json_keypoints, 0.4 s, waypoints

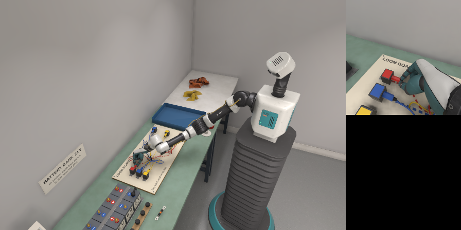R 509 -663 45, 47 10 -88, 22 -98 0, 0, tips 15 41 123, 16 57 126, 6 45 63, -10 43 56, -22 42 51. Base. Camera 1191 148 1200, -65 -48 -58, -59 81 -1
{"arm": {"points": [453.4, -675.5, 150.0, 507.3, -653.6, 44.6, 511.6, -673.1, 44.6], "thumb": [15.2, 40.6, 123.1], "index": [16.4, 56.8, 125.6], "middle": [6.4, 45.4, 62.7], "ring": [-10.5, 43.1, 55.6], "little": [-22.0, 41.7, 50.8]}, "base": [0.0, 0.0, 0.000]}

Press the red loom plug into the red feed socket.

{"arm": {"points": [454.0, -675.3, 149.8, 507.6, -649.2, 44.7, 513.7, -676.3, 44.8], "thumb": [15.4, 23.4, 124.2], "index": [15.5, 69.7, 125.7], "middle": [6.4, 44.1, 70.9], "ring": [-10.5, 41.1, 62.9], "little": [-21.1, 39.8, 55.0]}, "base": [-0.4, 0.0, -0.002]}
